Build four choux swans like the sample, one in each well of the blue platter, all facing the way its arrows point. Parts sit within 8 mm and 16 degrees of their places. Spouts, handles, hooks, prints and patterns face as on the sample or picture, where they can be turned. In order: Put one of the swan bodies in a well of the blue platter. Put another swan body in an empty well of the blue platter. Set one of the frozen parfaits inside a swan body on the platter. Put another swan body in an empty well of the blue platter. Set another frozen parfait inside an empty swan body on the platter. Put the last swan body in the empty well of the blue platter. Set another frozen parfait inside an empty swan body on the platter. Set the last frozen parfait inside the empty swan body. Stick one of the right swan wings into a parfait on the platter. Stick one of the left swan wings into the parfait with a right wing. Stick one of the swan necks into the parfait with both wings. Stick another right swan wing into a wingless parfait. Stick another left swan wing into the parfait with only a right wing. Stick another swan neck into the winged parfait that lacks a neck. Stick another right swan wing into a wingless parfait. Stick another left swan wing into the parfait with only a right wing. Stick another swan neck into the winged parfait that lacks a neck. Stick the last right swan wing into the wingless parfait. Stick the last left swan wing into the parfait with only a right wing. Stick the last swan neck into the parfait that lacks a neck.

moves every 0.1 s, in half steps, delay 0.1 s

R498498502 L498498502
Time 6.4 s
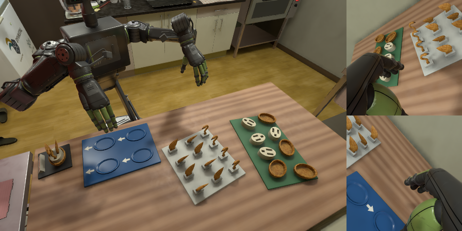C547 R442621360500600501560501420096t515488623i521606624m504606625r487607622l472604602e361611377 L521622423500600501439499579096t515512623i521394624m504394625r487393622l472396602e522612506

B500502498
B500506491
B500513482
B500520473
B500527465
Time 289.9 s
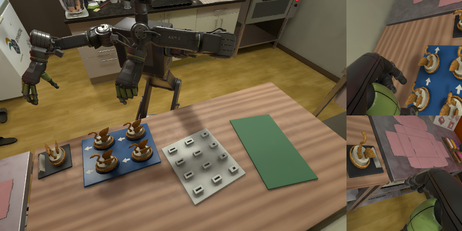C547 R361634405500600500461500408096t515488623i521606624m504606625r487607622l472604602e332620485 L460614381500600500545500589025t515481624i515425625m506456574r490460566l478461559e546579412

L497488538500526500500
L499494518
hold
hold
hold
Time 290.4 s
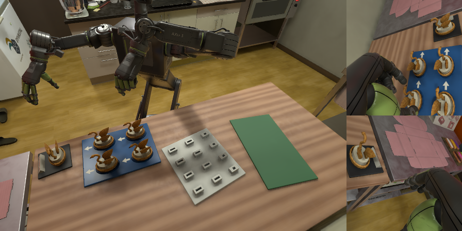C547 R361634405500600500461500408096t515488623i521606624m504606625r487607622l472604602e332620485 L459612388500600500558500581025t515481624i515425625m506456574r490460566l478461559e548579413

L502498502
hold
hold
hold
hold
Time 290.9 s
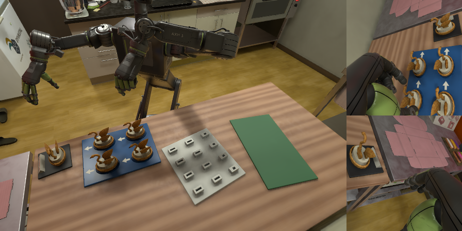C547 R361634405500600500461500408096t515488623i521606624m504606625r487607622l472604602e332620485 L459612388500600501558499582025t515481624i515425625m506456574r490460566l478461559e548579413

done
